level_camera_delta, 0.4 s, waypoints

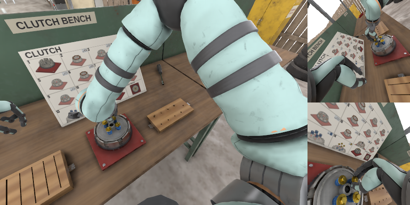R -144 426 331, 0 100 0, 3 0 100, 18, tips 11 24 104, 19 53 105, 5 55 106. L -363 329 210, 1 100 0, -39 1 -92, 5, tips 13 -27 105, 13 -52 106, 6 -37 62. Base. Head -29 41. Camera 550, 4 71 70, 100 -5 0

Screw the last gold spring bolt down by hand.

R501500501499410500499t502501500i501501500m500500499 L501500500500500500501t500500500i500500500m500500500 B500500500
